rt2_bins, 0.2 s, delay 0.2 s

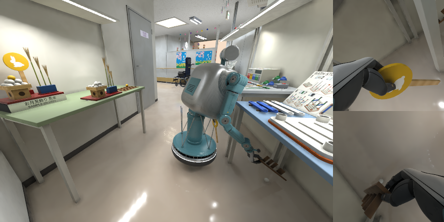R 424 -397 257, 91 -23 -33, -34 2 -94, 7, tips 16 37 124, 21 60 125, 4 60 125. L 383 191 346, 4 -4 -100, -98 18 -5, 3, tips 15 -37 124, 21 -55 125, 4 -55 125. Base. Camera -550 -974 1036, 23 90 -37, 97 -26 -1

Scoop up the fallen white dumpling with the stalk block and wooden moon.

0 128 128 128 128 128 128 255 128 128 128 128 128 128 128 128 128 128 128 128 128 128 128 255 128 128 128 128 128 128 128 128 128 128 128 128
